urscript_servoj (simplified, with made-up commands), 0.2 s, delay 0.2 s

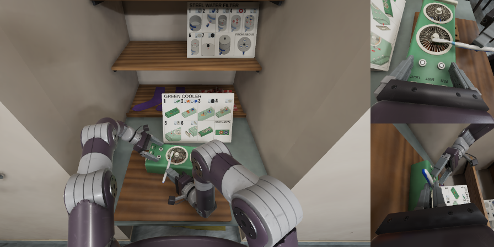R joints -30 34 60 96 -12 -88 95, 424 71 123, 73 65 -21, 24 5 97, 10. L joints 13 67 8 61 -132 -73 -137, 551 139 111, -8 -75 -66, -99 11 0, 90. Torso joints 756. Base. Camera 24 0 816, 72 0 -69, 0 -100 0
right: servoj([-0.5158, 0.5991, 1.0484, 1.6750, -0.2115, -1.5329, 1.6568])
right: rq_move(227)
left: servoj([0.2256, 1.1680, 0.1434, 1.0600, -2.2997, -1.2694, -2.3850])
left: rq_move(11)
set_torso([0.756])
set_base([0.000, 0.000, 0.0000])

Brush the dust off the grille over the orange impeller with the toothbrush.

right: servoj([-0.4122, 0.6326, 0.9934, 1.6132, -0.3223, -1.4405, 1.6734])
right: rq_move(255)
left: servoj([0.2226, 1.1720, 0.1483, 1.0604, -2.2964, -1.2527, -2.3964])
set_base([0.000, 0.000, 0.0002])
